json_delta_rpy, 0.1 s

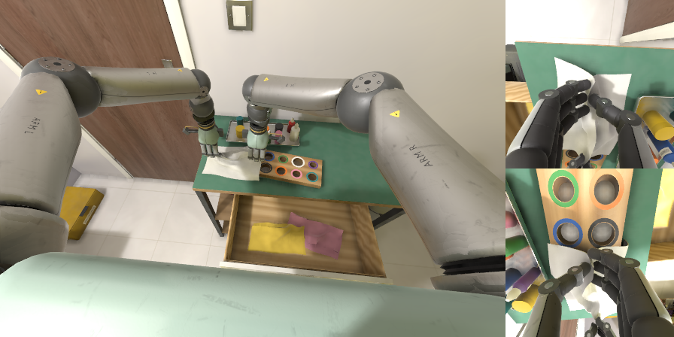R 605 30 875, 0 0 -100, -100 6 0, 1, tips 0 -7 143, 23 6 146, 0 12 147, -23 6 145. L 613 211 869, -1 -1 -100, 100 -4 -1, 0, tips 0 7 143, 23 -7 146, 0 -11 146, -23 -6 145. Base. Head 5 56. Camera 128 8 1491, 55 5 -83, 9 -100 0

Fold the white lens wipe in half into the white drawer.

{"right": {"position": {"x": -0.7, "y": 0.1, "z": 5.3}, "rotation": {"roll": 0.0, "pitch": 0.0, "yaw": 0.2}, "grip": 0.00}, "left": {"position": {"x": -1.3, "y": 0.2, "z": 7.1}, "middle": {"middle_x": 0.0, "middle_y": 1.0, "middle_z": 0.3}}}
